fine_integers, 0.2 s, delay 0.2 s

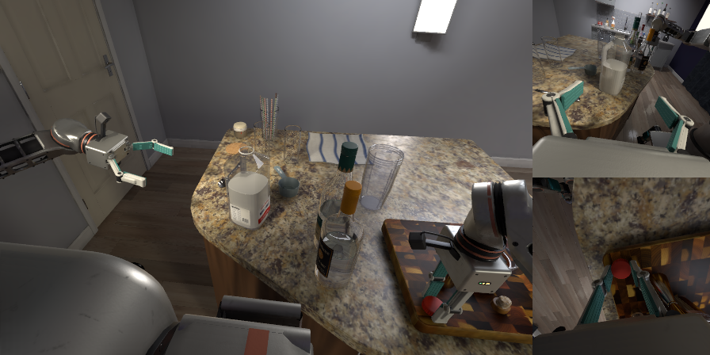R 340 -602 56, 0 0 -100, 100 5 0, 39. L 584 74 182, -5 -96 -26, -100 5 0, 143. Camera 7 -291 590, 80 10 -59, 12 -99 0
34016,-60159,5643,21664,22744,18,3861,58415,7404,18178,13574,-14310,10393,14331

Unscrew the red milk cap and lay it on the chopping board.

34017,-60169,5409,21661,22761,3,6187,58407,7434,18178,13573,-14311,10396,14333
